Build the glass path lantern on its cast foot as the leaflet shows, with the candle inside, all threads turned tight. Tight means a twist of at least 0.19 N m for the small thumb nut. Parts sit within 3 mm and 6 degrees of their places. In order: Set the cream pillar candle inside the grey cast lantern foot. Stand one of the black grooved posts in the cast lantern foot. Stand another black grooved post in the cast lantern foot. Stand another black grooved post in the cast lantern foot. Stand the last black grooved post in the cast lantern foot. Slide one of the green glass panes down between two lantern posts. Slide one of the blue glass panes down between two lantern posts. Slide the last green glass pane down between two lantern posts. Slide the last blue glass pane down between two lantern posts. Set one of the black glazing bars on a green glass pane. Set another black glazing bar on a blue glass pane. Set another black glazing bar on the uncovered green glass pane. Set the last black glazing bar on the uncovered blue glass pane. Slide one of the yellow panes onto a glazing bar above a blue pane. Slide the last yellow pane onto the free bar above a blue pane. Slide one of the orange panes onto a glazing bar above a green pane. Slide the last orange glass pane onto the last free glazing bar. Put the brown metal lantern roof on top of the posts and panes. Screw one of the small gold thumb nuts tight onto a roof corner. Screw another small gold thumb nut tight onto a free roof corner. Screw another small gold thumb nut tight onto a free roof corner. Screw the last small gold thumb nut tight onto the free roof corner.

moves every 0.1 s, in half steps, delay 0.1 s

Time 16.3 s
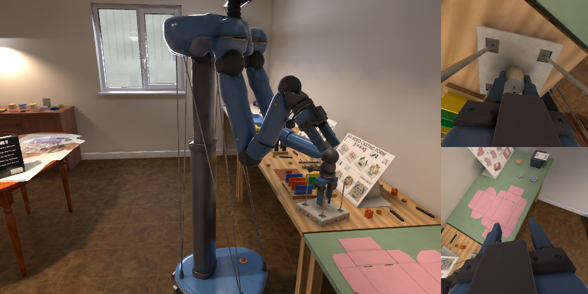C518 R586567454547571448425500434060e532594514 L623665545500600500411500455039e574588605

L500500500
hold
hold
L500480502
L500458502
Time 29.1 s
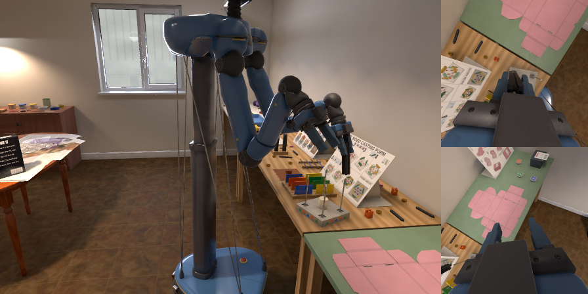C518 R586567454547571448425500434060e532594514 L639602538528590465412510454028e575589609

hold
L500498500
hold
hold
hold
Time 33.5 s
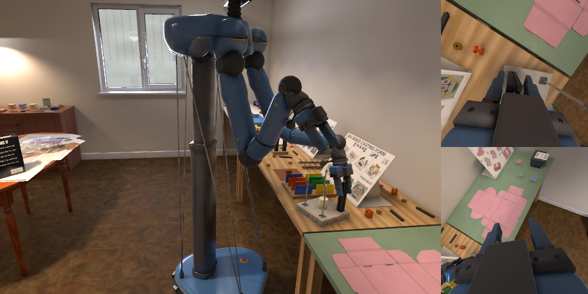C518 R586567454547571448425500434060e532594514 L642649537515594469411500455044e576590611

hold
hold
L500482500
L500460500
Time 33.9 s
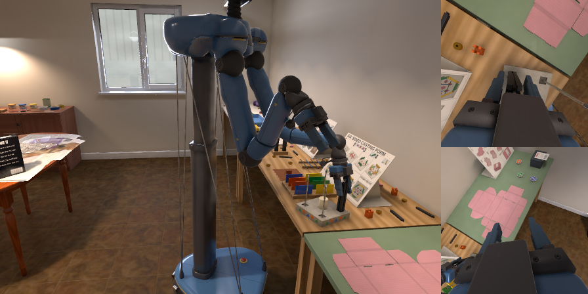C518 R586567454547571448425500434060e532594514 L642648537515594469411500455044e576590611

L500434500
L500418500
L500422502
L499436506
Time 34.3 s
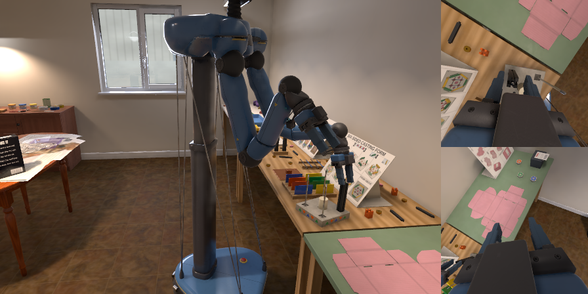C518 R586567454547571448425500434060e532594514 L642635537515594469411500455044e576589610

L498450522500494500500
L495462546500488500500
L489474577500486502500
L483482603500484502500
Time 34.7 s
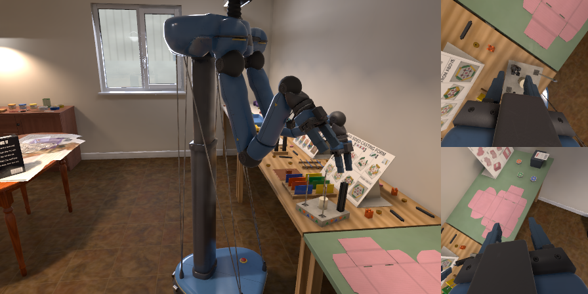C518 R586567453547571448425500434060e532594514 L641622544517594470413500450044e575590612

L483490617502482500500
L482496621502482500500
L482500621500484500500
L482502621500484500500
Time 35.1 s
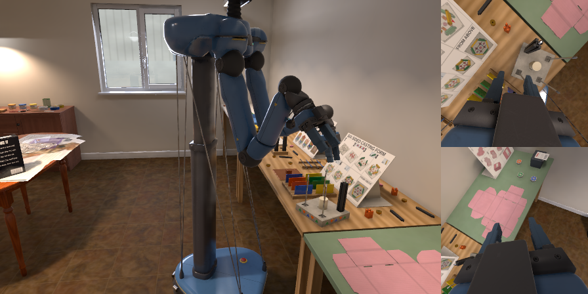C518 R586567454547571448425500434060e532594514 L637620570521594472421499439044e566597626

L482502621502482500500
L482504621502484500500
L483504619502484500500
L482502621502482500500
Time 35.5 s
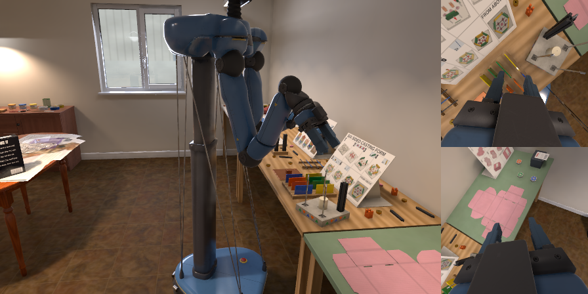C518 R586567454547571448425500434060e532594514 L634621597524594475429499429044e554600637

L482504621500484500500
L482504621500484500500
L482504621502482500500
L482504621502482500500
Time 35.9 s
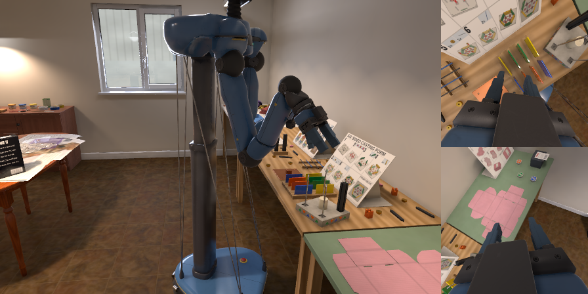C518 R586567454547571448425500434060e532594514 L630621624527594478439499421044e543600641

L482502623502484500500
L484504623502484500500
L484504623502484500500
L484504623502482500500
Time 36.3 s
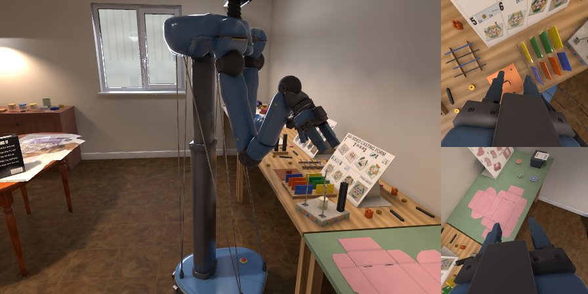C518 R586567454547571448425500434060e532594514 L625621651529594482450499414044e539600639

L484502623502482500500
L482502623502484500500
L484504623502484500500
L484504625502482500500
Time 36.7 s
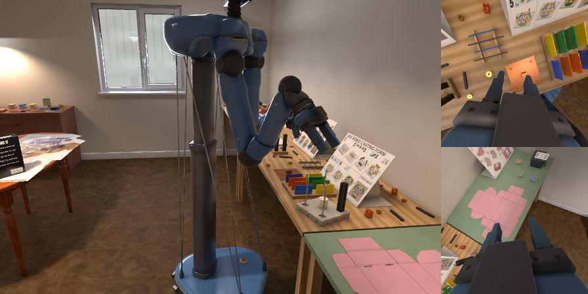C518 R586567454547571448425500434060e532594514 L622622678531594486461499408044e545600640

L482502625502482500500
L482502623502484500500
L484502625502484500500
L484502625502482500500
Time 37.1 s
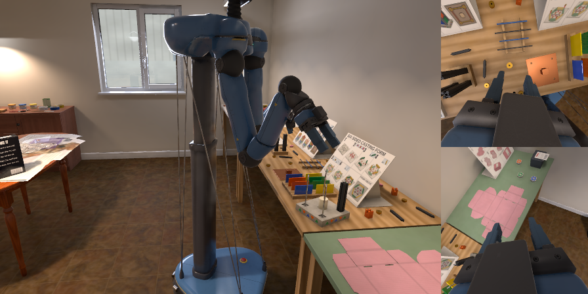C518 R586567454547571448425500434060e532594514 L618622701533594490472499404044e553599650

L482502625500482500500
L482502625500484500500
L482504625502484500500
L484504625502482500500
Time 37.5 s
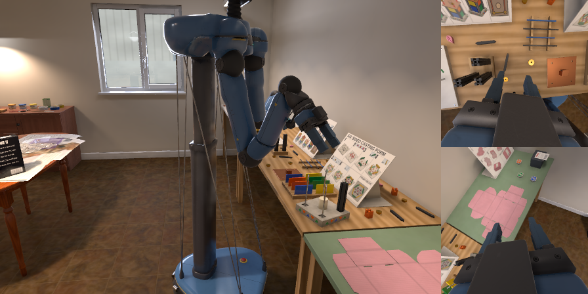C518 R586567454547571448425500434060e532594514 L613623732534594494486499401044e559595666

L482508625502482500500
L482512621502482500500
L484518611502482500500
L487524595502484500500
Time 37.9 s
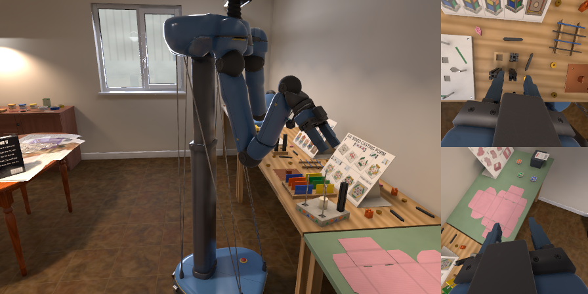C518 R586567454547571448425500433060e532594514 L610625759534594499499499400044e562587684

L490532563502488500500
L495538532502490500500
L500538512
L501530504
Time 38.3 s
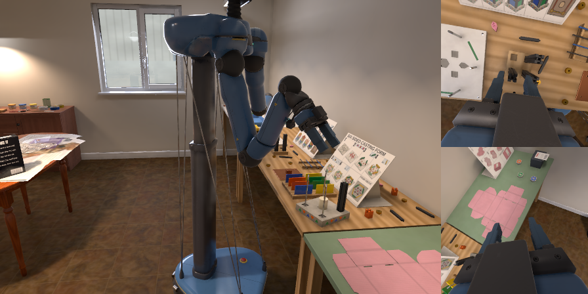C518 R586567454547571448425500434060e532594514 L608633770534594502508499400044e563581693

L500516500
hold
hold
hold
hold
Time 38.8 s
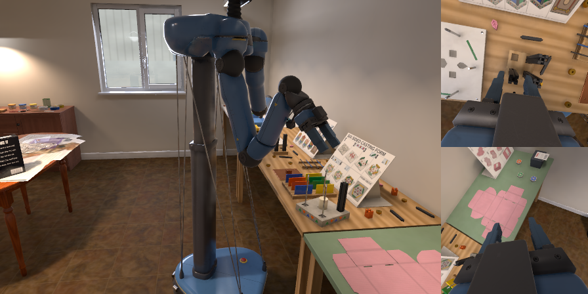C518 R586567454547571448425500434060e532594514 L608636770534594503508500400044e563581693

L504518499500502500500
L506538499500504500500
L502556500
L500564502
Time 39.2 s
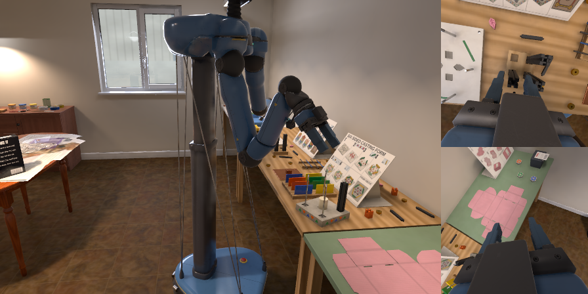C518 R586567454547571448425500434060e532594514 L609641770534594502506500400044e563581693

L498554500
L498538500
L500518500
L500504500
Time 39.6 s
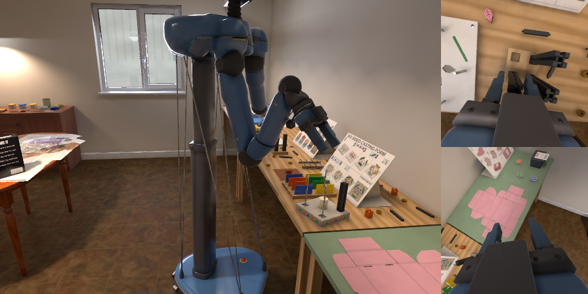C518 R586567454547571448425500434060e532594514 L608652770534594502506500400044e564580695

hold
L498500500500500500468
hold
L500500500
hold
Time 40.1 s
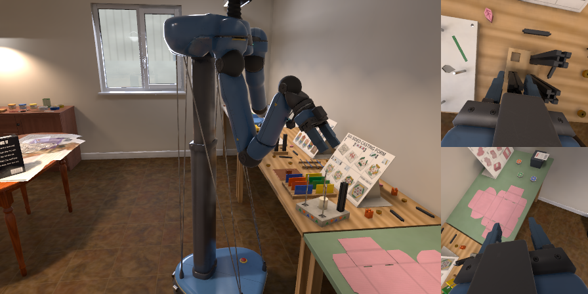C518 R586567454547571448425500434060e532594514 L608653770534594502506500400044e564579695

L500500500
hold
hold
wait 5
L500482500
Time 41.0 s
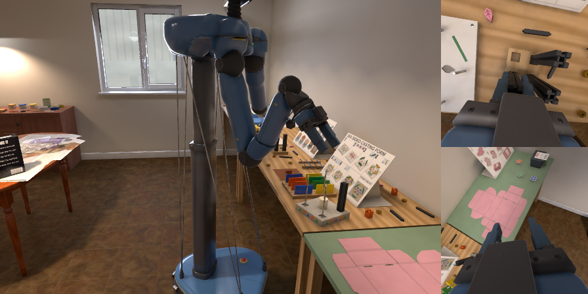C518 R586567454547571448425500434060e532594514 L608653770534594502506500400028e564579695

L502460502
L505428505
L511402506
L520386503500502500500
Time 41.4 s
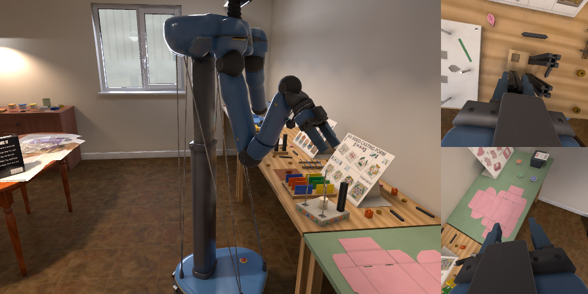C518 R586567454547571448425500434060e532594514 L609644771534594502506500400028e563580694

L531382497500504498500
L545386487502506498500
L557394475502508500500
L569408463502510500500
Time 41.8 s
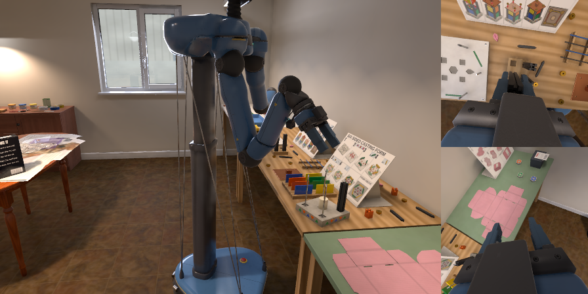C518 R586567454547571448425500434060e532594514 L614622771535594502504501400028e567578695

L578420454504510501500
L588436445504512501500
L595450438504512499500
L598460435506512499500
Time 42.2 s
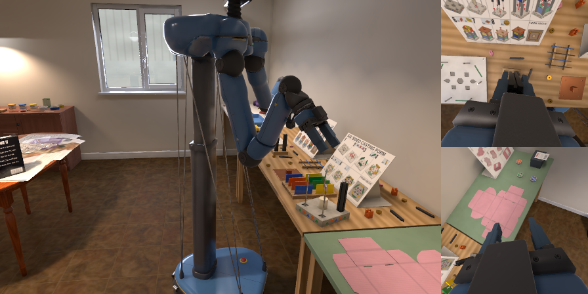C518 R586567454547571448425500434060e532594514 L630602762534594503497504400028e576576694

L596466431505514497500
L596470422505514497500
L595472416505514497500
L592472408505514497500
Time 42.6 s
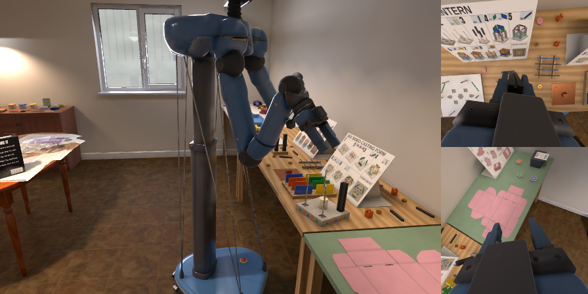C518 R586567454547571448425500434060e532594514 L652594746535593503487508401028e587574688

L587474399503514496500
L582476392503514496500
L577476387503514494500
L570478380503514494500
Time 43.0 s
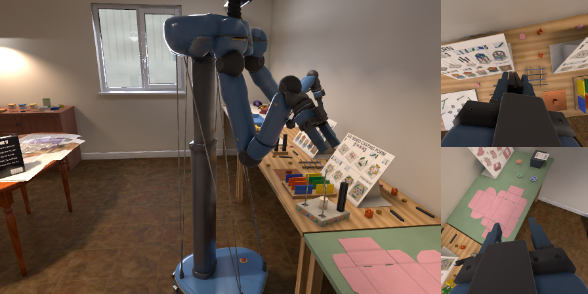C518 R586567454547571448425500434060e532594514 L674587722538593502476512404028e597573679

L563482374501514496500
L555484371501514496500
L547484370501516496500
L538488368498516498500
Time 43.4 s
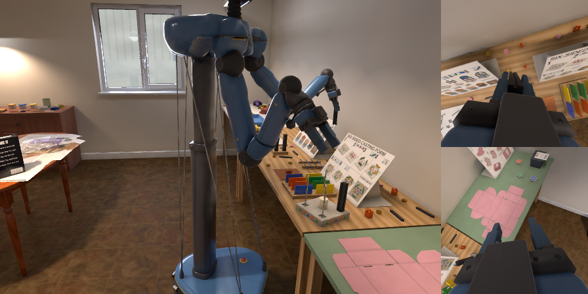C518 R586567454547571448425500434060e532594514 L689583694541591499466514407028e604574667

L531490369498514498500
L523492370500514498500
L515492371498514498500
L507494371498512498500
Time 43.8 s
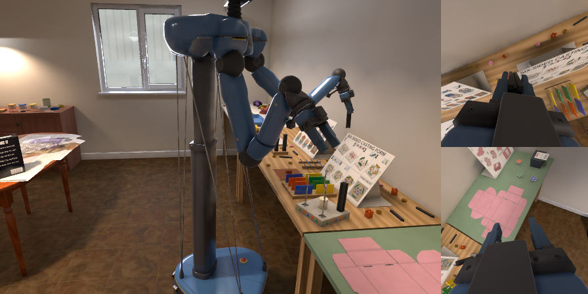C518 R586567454547571448425500434060e532594514 L696581664542591494456515412028e608574654

L503494371498514498500
L497494372498514498500
L488496372498514498500
L481498369498514498500
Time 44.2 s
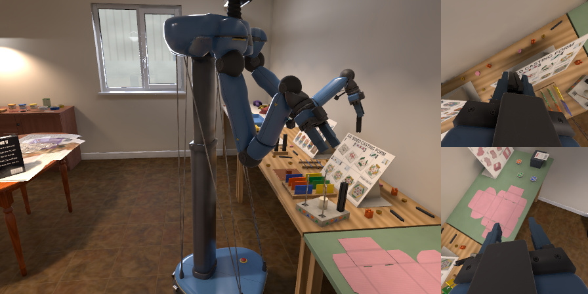C518 R586567454547571448425500434060e532594514 L697580635543590489447515416028e608575641

L475498368496514497500
L465498369496514499500
L454500369498514500500
L446504370498516500500
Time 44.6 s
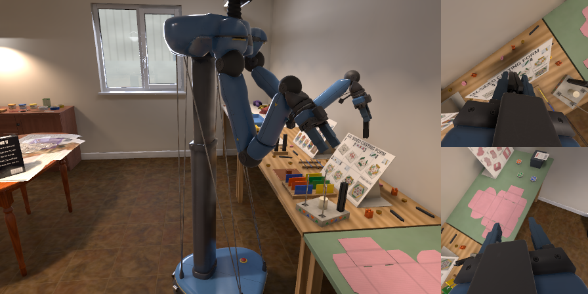C518 R586567454547571448425500434060e532594514 L691580606543589483439515422028e605577628

L440506371498516500500
L433510378498514502500
L426512383498514502500
L417512387498516502500
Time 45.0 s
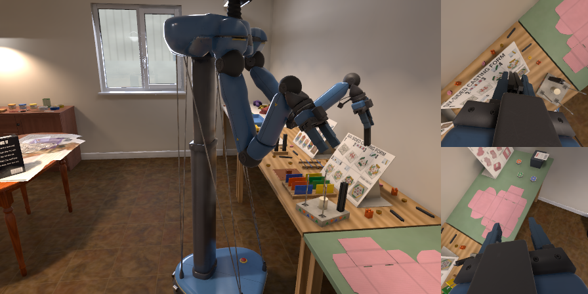C518 R586567454547571448425500434060e532594514 L678582577540589478430514429028e598579616

L412512394498516502500
L408514404498514502500
L405518412497514504500
L402520419499514504500
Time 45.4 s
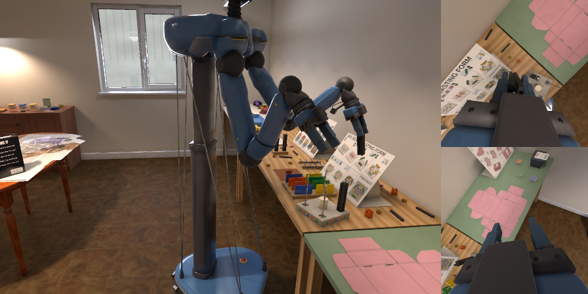C518 R586567454547571448425500434060e532594514 L659585553537589472423512438028e588583607

L401520425500514502500
L397522433500514502500
L396524441500514502500
L401530449500514502500
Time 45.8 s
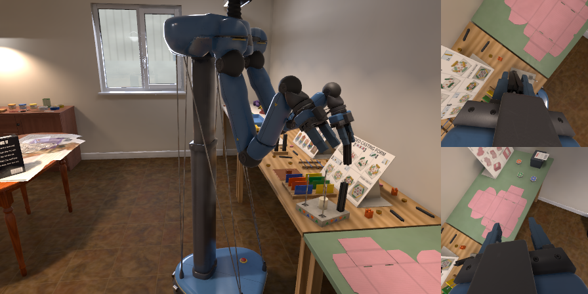C518 R586567454547571448425500434060e532594514 L636590536532589468416511446028e577586603

L410536457499512504500
L433540473500508502500
L462540486500506502500
L483536495
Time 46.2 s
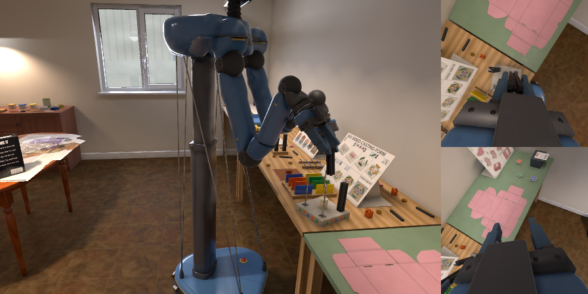C518 R586567454547571448425500434060e532594514 L617598526528590466412510454028e567590604

L496532499
L502518500
hold
hold
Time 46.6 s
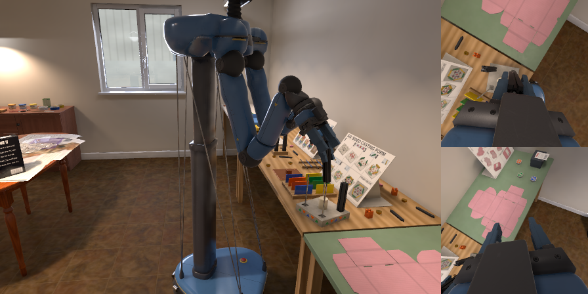C518 R586567454547571448425500434060e532594514 L615604526527590466411509455028e565591606

hold
hold
hold
L498506500
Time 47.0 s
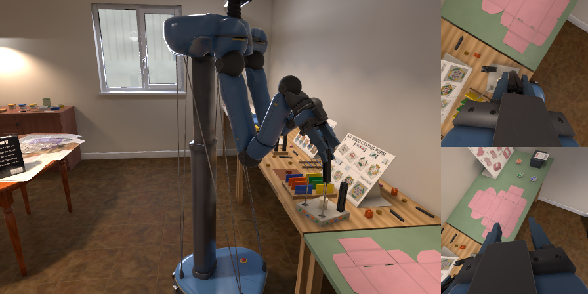C518 R586567454547571448425500434060e532594514 L615604526527590466411509455028e565591606

L498514502
L500516502500500498500
L500514500
L498514500
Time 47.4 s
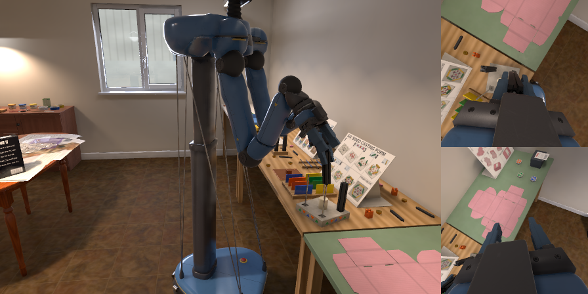C518 R586567454547571448425500434060e532594514 L615607526527590466411509455028e564592607

L498514502
L498512502500500502500
L502512498501500506500
L511514496505500517500
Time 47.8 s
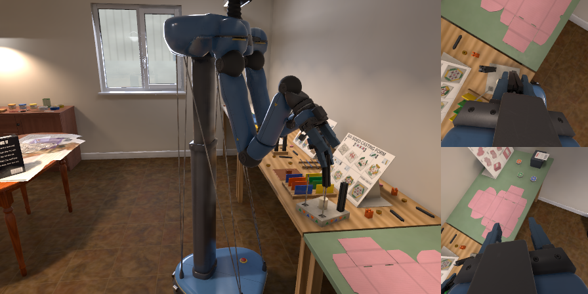C518 R586567454547571448425500434060e532594514 L615610526527590466411510455028e563593608

L517510493508502526500
L513504494505502517500
hold
hold
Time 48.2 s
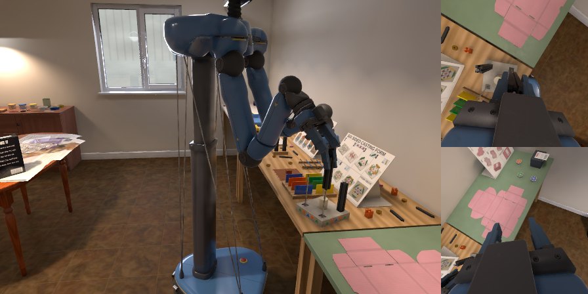C518 R586567454547571448425500434060e532594514 L618612525515594470410500456028e569589604

L500496502
hold
hold
L500516500
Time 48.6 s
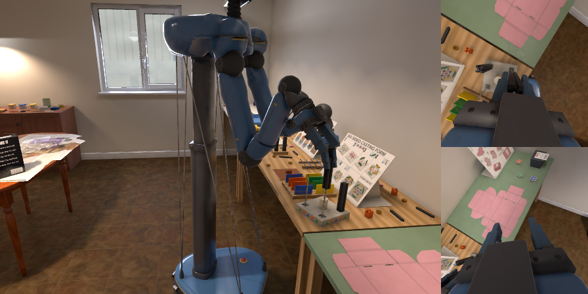C518 R586567454547571448425500434060e532594514 L618612525515594469410500456028e569589604

L500534498
L500554500
L500570502
L500578502
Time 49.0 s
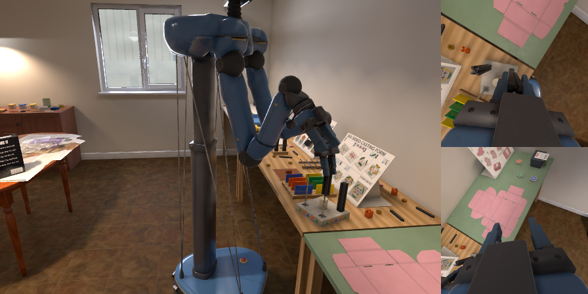C518 R586567454547571448425500434060e532594514 L618622525515594469410500456028e568590606

L498580500
L498576500
L500570500
L500554502
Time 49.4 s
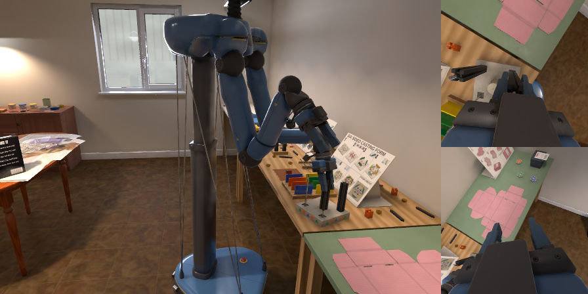C518 R586567454547571448425500434060e532594514 L618639525515594469410500456028e566592609

L500534502
L498524500
L498518500
L500508500
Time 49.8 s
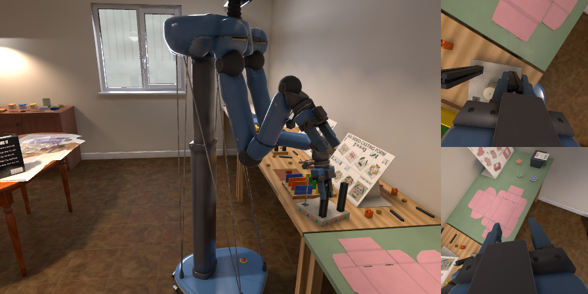C518 R586567454547571448425500434060e532594514 L618647525515594469410500456028e565593610

hold
hold
hold
L500502500500500500516
hold
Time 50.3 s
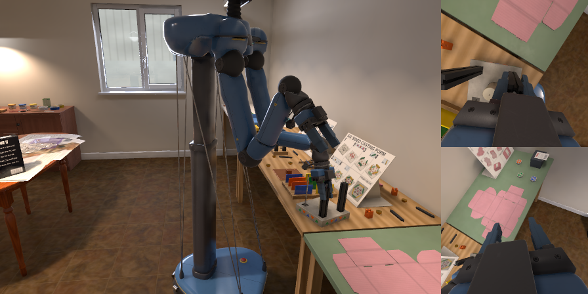C518 R586567454547571448425500434060e532594514 L618648525515594469410500456028e565593610

hold
hold
hold
hold
hold
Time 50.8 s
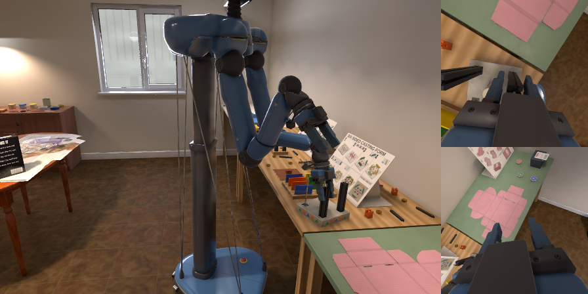C518 R586567454547571448425500434060e532594514 L618648524515594469410500456044e565593610

hold
L498482502
L498460502
L500432500
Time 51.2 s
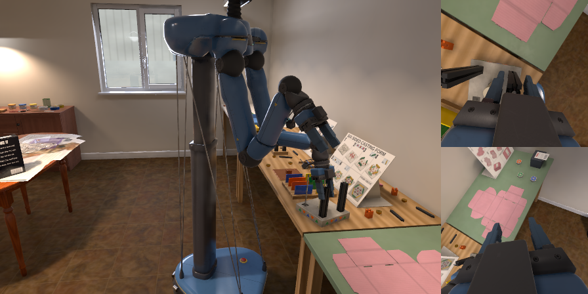C518 R586567454547571448425500434060e532594514 L618645525515594469410500456044e565593610

L502414498
L502420500500498500500
L501438508502496500500
L501454529502492502500
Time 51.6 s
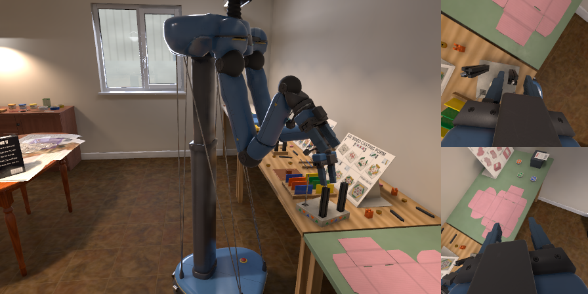C518 R586567454547571448425500434060e532594514 L618629525516594469411500455044e566592609

L505464556500488502500
L508476590500486500500
L510484613500482500500
L510490623500482500500
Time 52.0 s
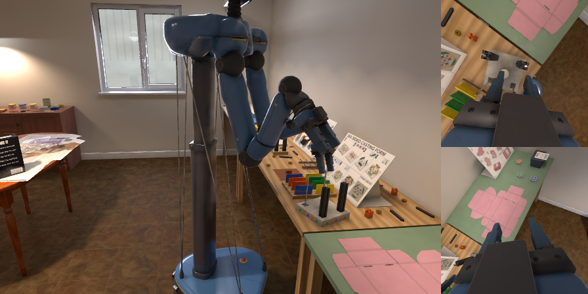C518 R586567453547571448425500434060e532594514 L619622537518594471415500448044e564594615

L510496625500482500500
L510500627502482500500
L510502625502482500500
L510504625502482500500
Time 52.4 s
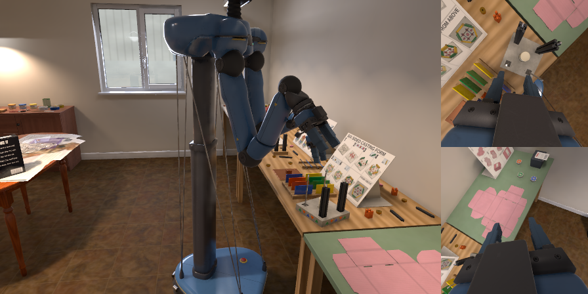C518 R586567454547571448425500434060e532594514 L621620565521594473423499437044e556599630

L510504625502482500500
L510504627500482498500
L510504627500482498500
L508504627502482500500
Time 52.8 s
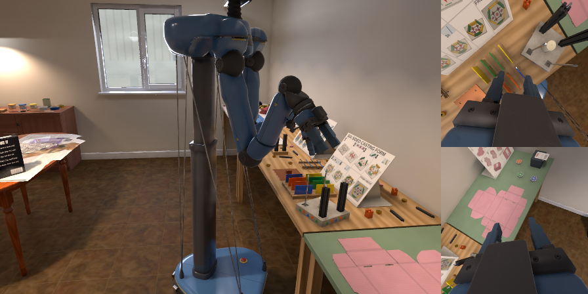C518 R586567454547571448425500433060e532594514 L624621596525594476433499425044e545600640

L506504627502482500500
L504504626502482500500
L502502626502482500500
L500504628502482500500
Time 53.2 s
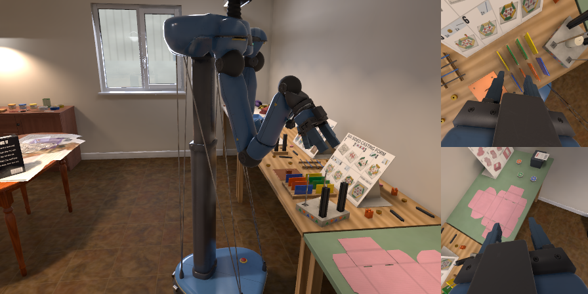C518 R586567454547571448425500434060e532594514 L625621624528594480444499417044e536600641

L497504629502482498500
L495504629502482498500
L493504629502482500500
L491502628502482500500
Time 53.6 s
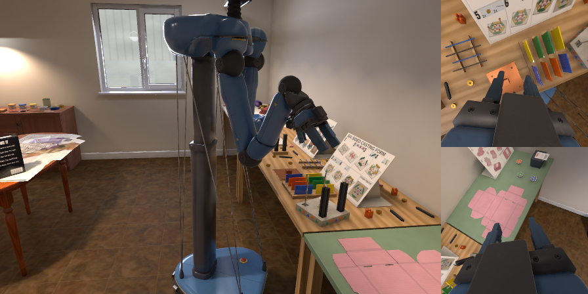C518 R586567454547571448425500434060e532594514 L624622652531594484456499410044e536600638

L489502628502482500500
L487504628502482500500
L485504629502482500500
L483504629502482500500
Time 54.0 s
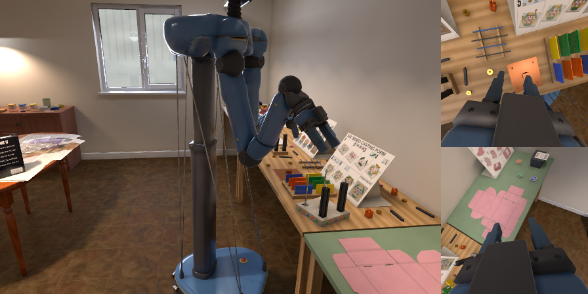C518 R586567454547571448425500434060e532594514 L621622677533594488466499406044e544600640

L481502629502482502500
L481502629502482502500
L481502629502482500500
L479504628502482500500
